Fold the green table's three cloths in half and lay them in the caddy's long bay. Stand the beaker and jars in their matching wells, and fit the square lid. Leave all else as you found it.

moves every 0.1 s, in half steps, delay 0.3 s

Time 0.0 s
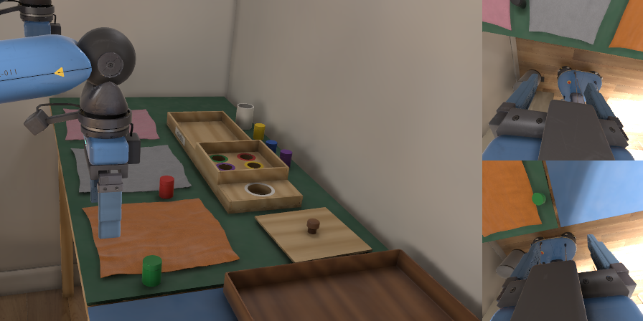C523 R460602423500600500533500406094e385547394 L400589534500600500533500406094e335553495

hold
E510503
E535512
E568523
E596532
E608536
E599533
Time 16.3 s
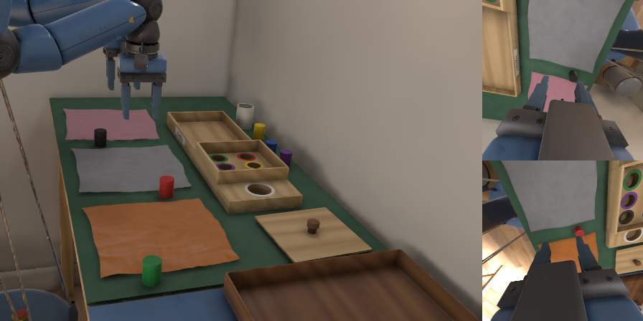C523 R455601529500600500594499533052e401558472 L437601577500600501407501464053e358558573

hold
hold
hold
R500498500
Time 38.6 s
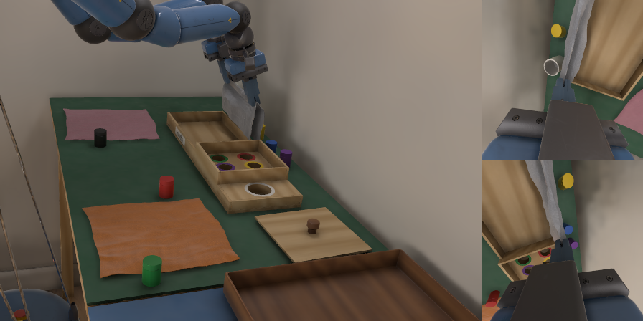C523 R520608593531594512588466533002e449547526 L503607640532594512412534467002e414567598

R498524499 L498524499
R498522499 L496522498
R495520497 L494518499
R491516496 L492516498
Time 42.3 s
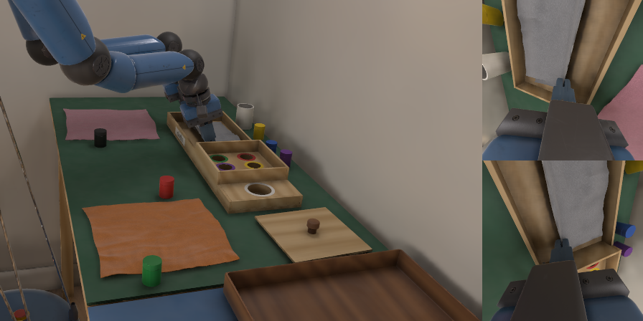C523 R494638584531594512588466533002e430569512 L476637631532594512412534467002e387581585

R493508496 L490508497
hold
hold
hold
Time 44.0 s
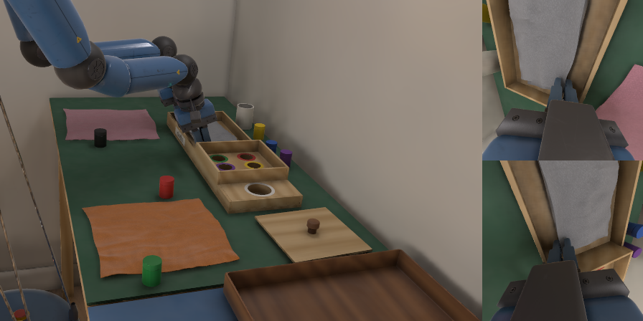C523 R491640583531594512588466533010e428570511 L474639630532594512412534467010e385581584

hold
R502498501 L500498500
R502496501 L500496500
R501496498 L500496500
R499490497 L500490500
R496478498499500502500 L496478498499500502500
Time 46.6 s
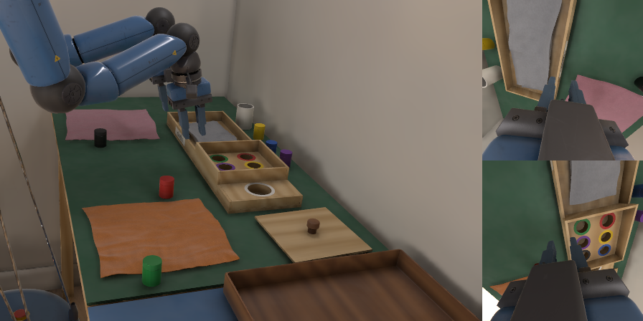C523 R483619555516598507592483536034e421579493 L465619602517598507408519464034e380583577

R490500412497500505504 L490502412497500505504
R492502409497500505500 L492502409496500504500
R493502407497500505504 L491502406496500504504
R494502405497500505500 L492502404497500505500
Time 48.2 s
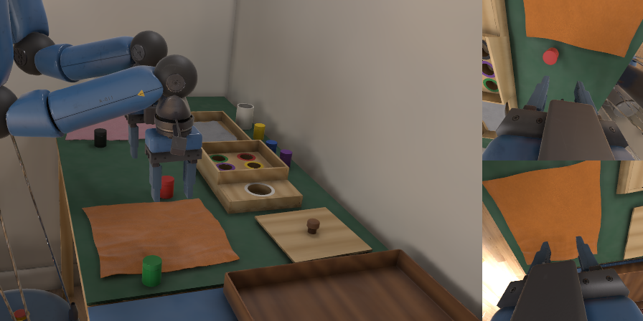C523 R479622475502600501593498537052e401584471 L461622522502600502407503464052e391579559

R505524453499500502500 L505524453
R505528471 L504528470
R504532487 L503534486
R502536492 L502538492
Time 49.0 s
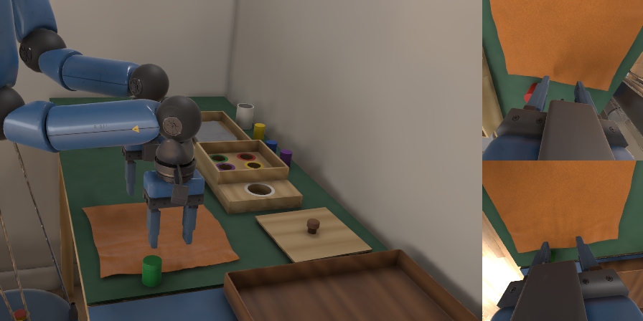C523 R481636458499600500593500537052e403584471 L463636505500600500407500464052e398575551

R500516500 L500518500
R500512500 L500512500
R500512500 L500510500
R500510500 L500508500
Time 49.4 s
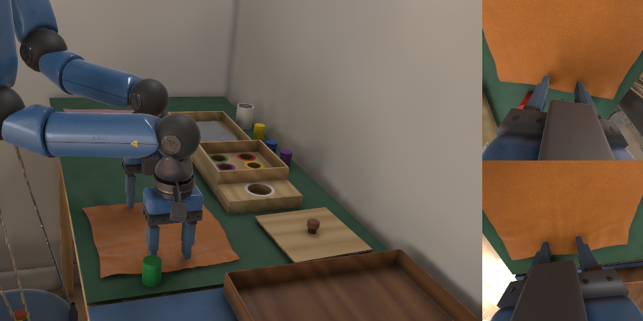C523 R481641458500600500593500537052e403584471 L463641505500600500407500464052e398575551

R500506500 L500506500
hold
L500502500
hold
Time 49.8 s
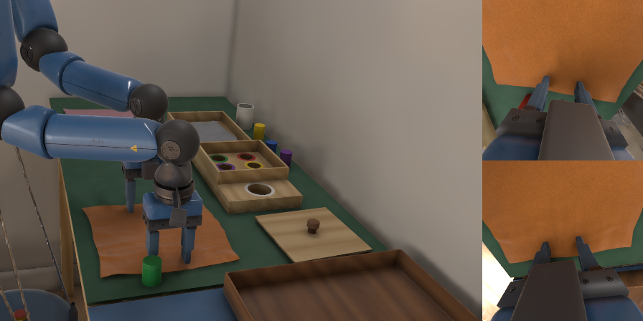C523 R481643458500600500593500537052e403584471 L463643505500600500407500464052e398575550

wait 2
R500504500500500500496 L500504500500500500496
hold
R500504500500500500496
hold
R500504500500500500497
hold
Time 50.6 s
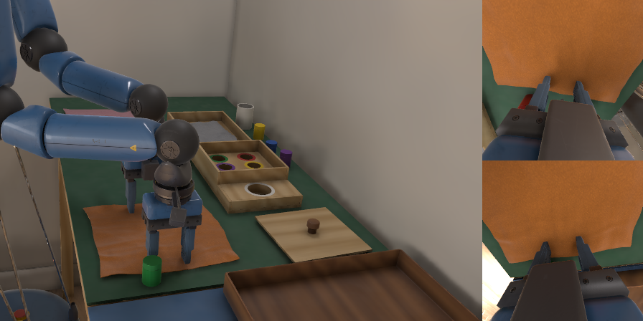C523 R481643458500600500593500537048e403584471 L463643505500600500407500464048e398575550

hold
R500504500502500501509
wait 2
R500504500500500500497 L500504500500500500495
hold
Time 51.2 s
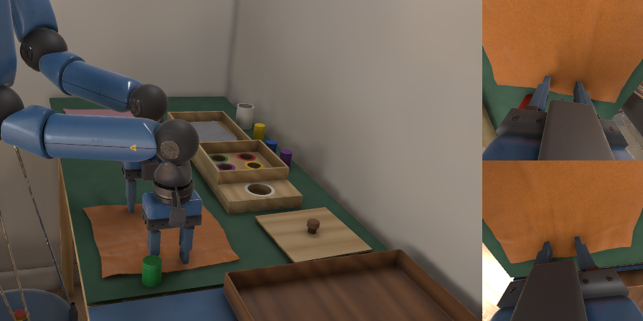C523 R481643458500600500593500537046e403584471 L463643505500600500407500464048e398575550

hold
hold
hold
L500504500500500500497
R500504500500500500495 L500504500500500500495
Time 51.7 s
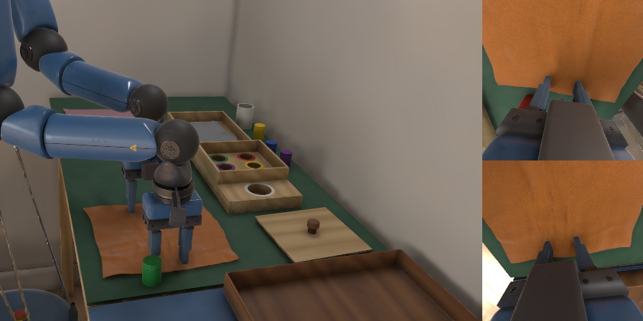C523 R481643458500600500593500537043e403584471 L463643505500600500407500464043e398575550

hold
R502504501500500500497 L501504503500500500497
hold
hold
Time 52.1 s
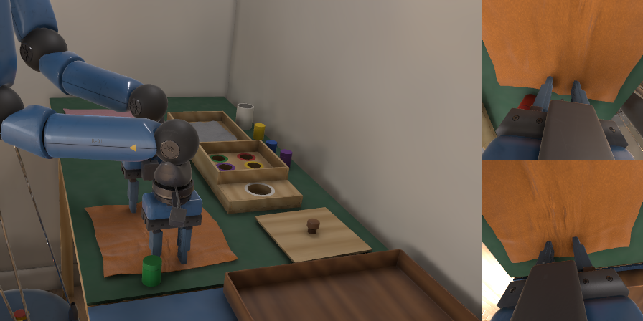C523 R481643458500600500593500537039e403584471 L463643504500600500407500464039e398575550

R500504500502500501497 L500504500500500500497
hold
hold
R499504502500500500495 L500504500500500500495
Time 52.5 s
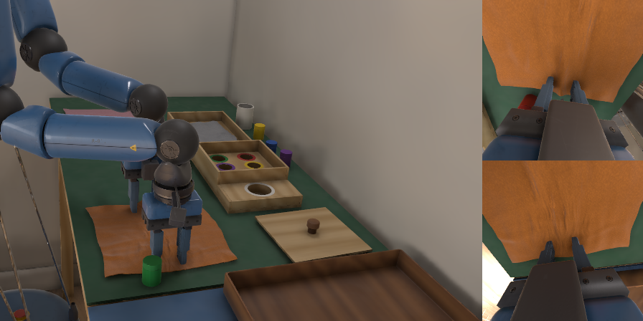C523 R481643458500600500593500537034e403584471 L463643505500600500407500464034e398575550

hold
hold
R500504500502500501495 L501504503500500500495
hold
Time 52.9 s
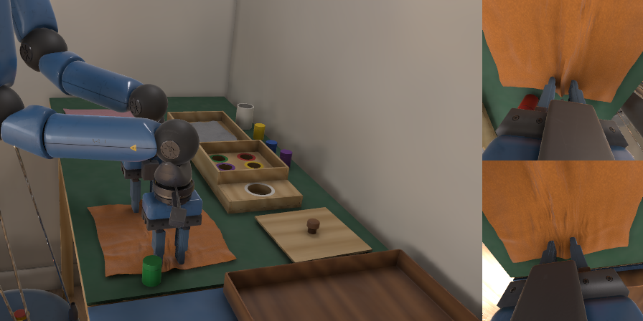C523 R481643458500600500593500537029e403584471 L463643504500600500407500464029e398575550

R502504501500500500497
R502504501500500500495 L500504500500500500495
hold
R500504500500500500497
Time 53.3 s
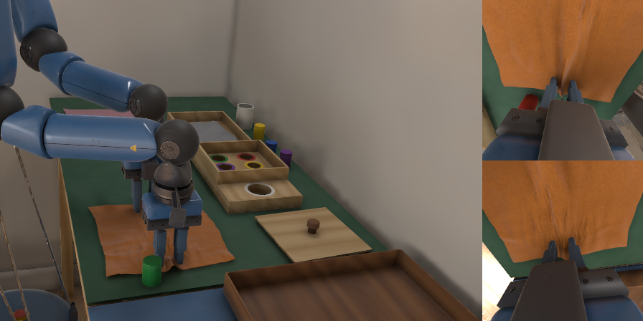C523 R481643458500600500593500537022e403584471 L463643505500600500407500464024e398575550

hold
hold
R500504500502500501497 L499504502500500500495
hold
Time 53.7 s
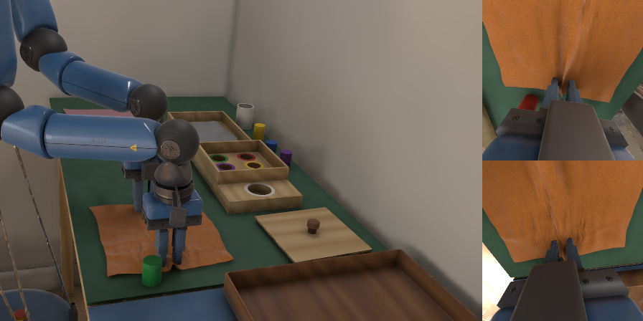C523 R481643458500600499593500537018e403584471 L463643505500600500407500464020e398575550

hold
R500504500500500500495 L499504502500500500495
hold
R500504500500500500497
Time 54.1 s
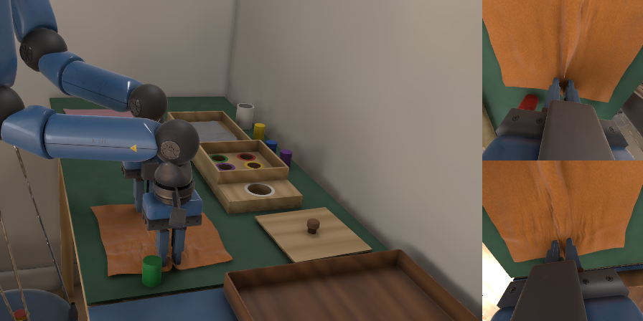C523 R481643458500600500593500537016e403584471 L463643505501600500407500464015e398575551

R500504500500500500494 L500504500502500501495
L500504500502500501495
hold
hold
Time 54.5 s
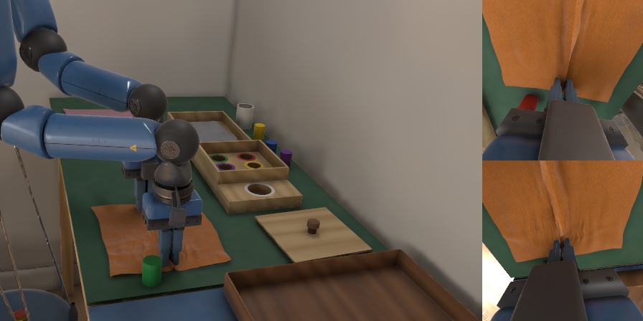C523 R481643458500600500593500537003e403584471 L463643505501600500407501464003e398575550

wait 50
R500496500 L499496502
R500488500 L499486502
R500480500 L500478500
R500474500 L500474500
R500468500 L500470500
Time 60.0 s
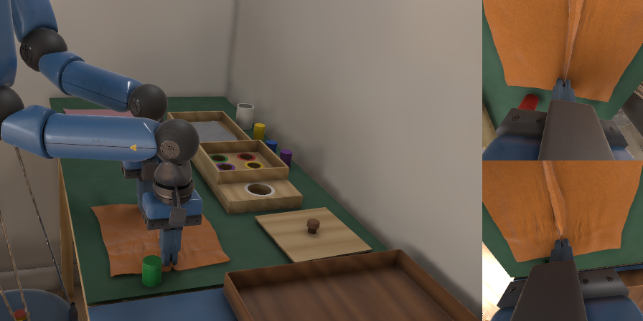C523 R481643458500600500593500537003e402584471 L463642505500600500407500464003e398575551

R500466500 L499466502
R500462500 L500462500
R502458501501500498500 L500460500501500498500
R504454502502500496500 L502454501502500496500
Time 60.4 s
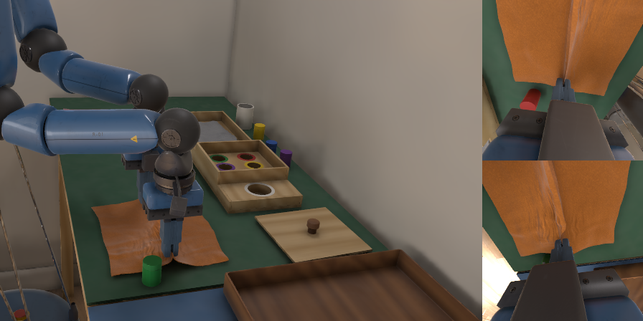C523 R481636458500600500593500537003e403584471 L463636505500600500407500464003e398575551

R503450504503500495500 L503448504503500495500
R503446504504500493500 L503444504504500493500
R503444504502500492500 L503444504504500493500
R503446504502500492500 L504448506502500492500
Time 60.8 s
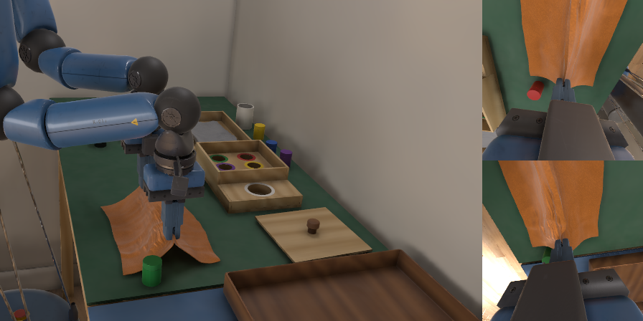C523 R482627458502600501593498537003e403584471 L463627505502600501407503464003e397575551

R504450506504500493500 L504450506503500490500
R503454513504500491500 L501452512505500489500
R500454522505500489500 L500452522505500489500
R498454535504500487500 L498454535506500487500
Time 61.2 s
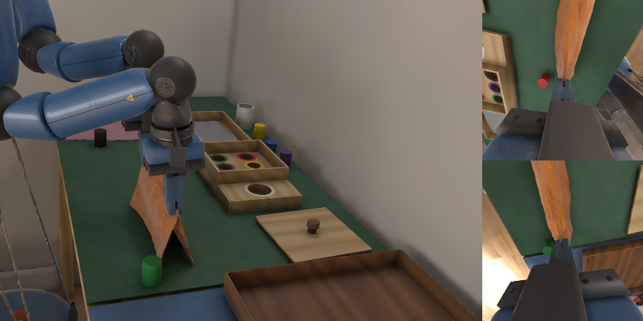C523 R482615459508600503593491537003e404584471 L464615506509600503407509464003e397576551

R496456545505500485500 L496458545507500486500
R494464553506500487500 L494466553506500487500
R495476555505500489500 L494476557505500489500
R495486560504500491500 L493486559504500491500
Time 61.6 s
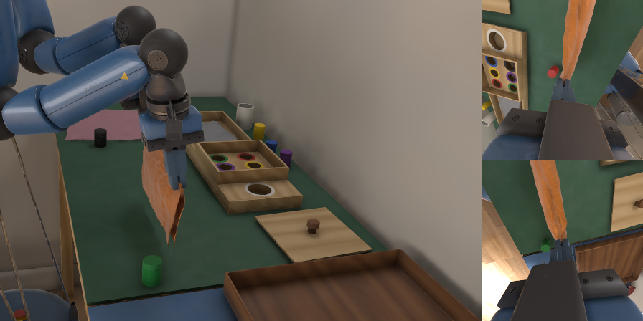C523 R483604465518598506591481536003e402584471 L464604512518598507409519465003e394577553

R492494565504500493500 L492494565504500493500
R490496573503500495500 L492496574503500495500
R488496581503500495500 L490496582502500496500
R489498589 L489498589502500496500
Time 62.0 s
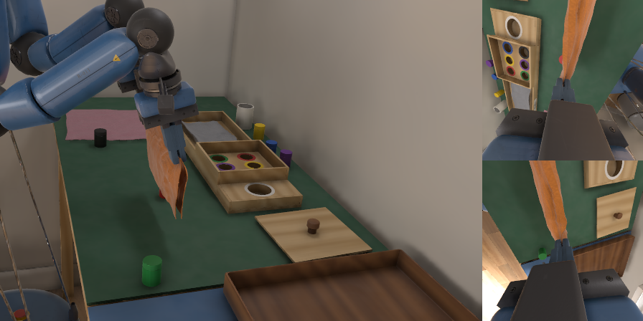C523 R481600476525596510590474535003e398584471 L463599523525596510410527465003e389579557

R489498593502502496500 L491498594503500495500
R491498598503502495500 L491498598
R490498600 L492498601502500496500
R493498599501500498500 L495498600502500496500
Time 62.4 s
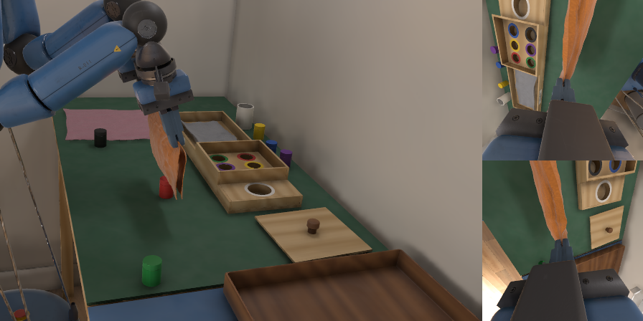C523 R479599497528595511589470535003e397584470 L460599543529595511411531466003e379583567

R496500597501500498500 L496498597504502497500
R498500593503500499500 L500498594
R502498590503500499500 L502500590
R507498589 L505500588
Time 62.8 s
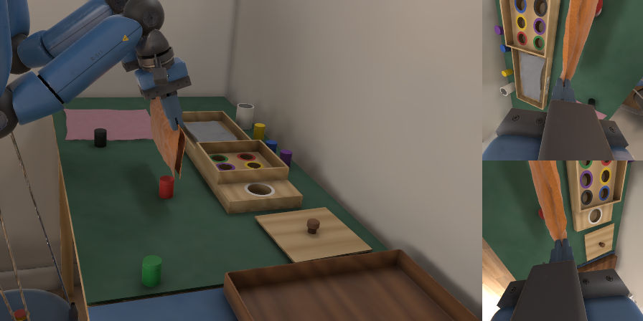C523 R477598519531594511588467534003e403584473 L459598566532594511412534467003e372584572

R511500590 L512500589
R516500593 L517500591
R522500594 L520500595
R529500595 L526500596
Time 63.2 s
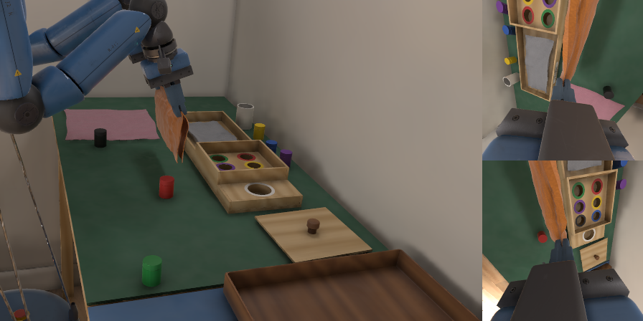C523 R477598539532594512588466533003e412582483 L460598586532594512412534467003e373584574

R532500592 L529500593
R535500587 L535500587
R538500580 L539500578
R545500567 L543498566
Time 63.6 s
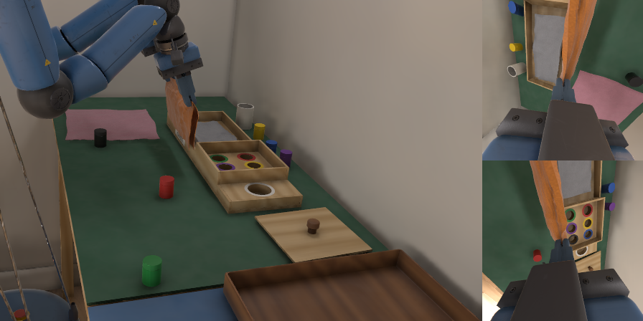C523 R482599557532594512588466533003e419579494 L464598604532594512412534467003e379583577

R548500555 L546498556
R555502546 L553502547
R563504540 L560504541
R568506538 L567504540
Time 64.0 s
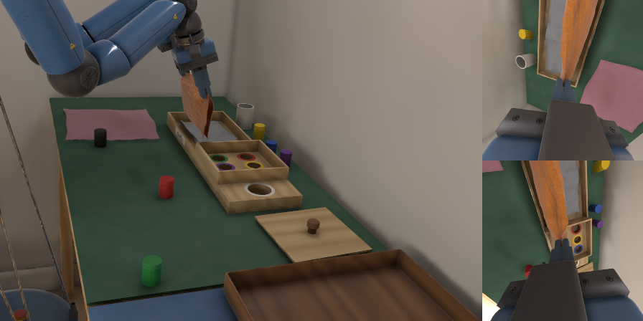C523 R491599577532594512588466533003e429570510 L474599623532594512412534467003e392579586

R572510538 L570506539
R570512535 L567510536
R563510530 L560512532
R549510522 L547510523
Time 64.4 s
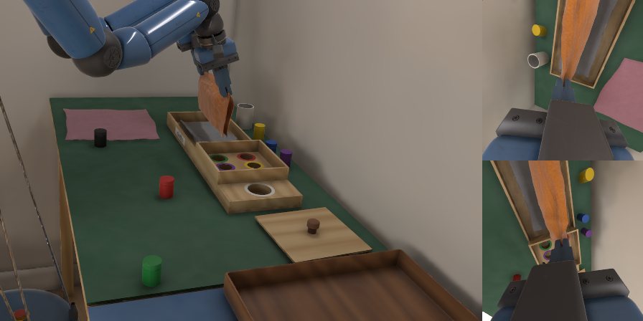C523 R503600585531594512588466533003e436563517 L486600632532594512412534467003e401575591

R536510513 L533510514
R521512506 L519512507
R510514503 L508512502
R504512500 L502512501
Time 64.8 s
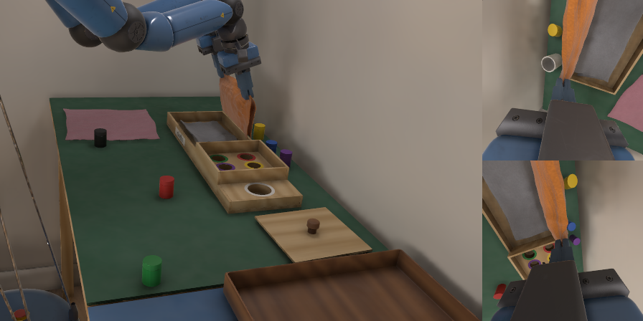C523 R517603593531594512588467533003e447550525 L500603639532594512412534467003e413567597

R503510499 L502510501
hold
R500502500
hold
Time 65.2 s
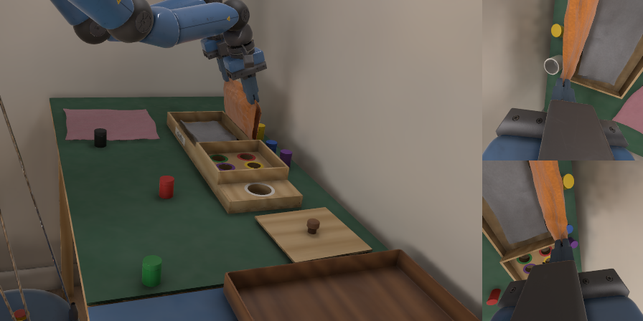C523 R520606593532594512588466533003e448548526 L502606640532594512412534467003e413567598

hold
hold
hold
L500500500
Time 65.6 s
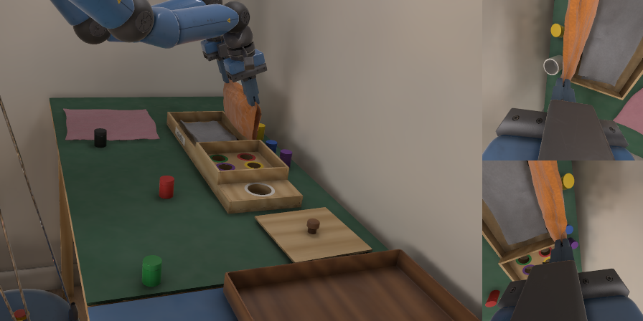C523 R520607593532594512588466533003e449548526 L502606640532594512412534467003e413567598

hold
hold
R498504499 L498504499
R496510498 L496510498
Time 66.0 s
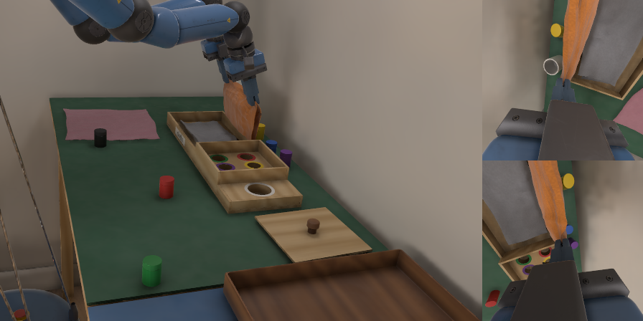C523 R520607593532594512588466533003e448548526 L502606640532594512412534467003e413567598

R495514497 L496516498
R495516497 L495518497
R495518497 L495518497
R495516497 L494518499
